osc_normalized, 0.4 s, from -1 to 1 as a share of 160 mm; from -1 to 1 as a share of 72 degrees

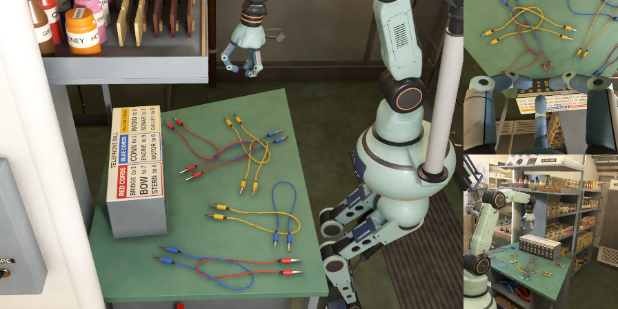R 476 65 330, 12 8 -99, 43 90 12, 28, tips 0 -23 133, 19 11 132, -19 11 132. Base. Camera 546 1338 1112, -3 -76 -65, -100 2 2

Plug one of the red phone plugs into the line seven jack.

[0.000, 0.000, 0.000, 0.000, 0.000, 0.000, 0.61, 0.000, 0.000, 0.000, 0.000, 0.000, 0.000, 0.000, 0.000, 0.000, 0.224, 0.289, 0.009]
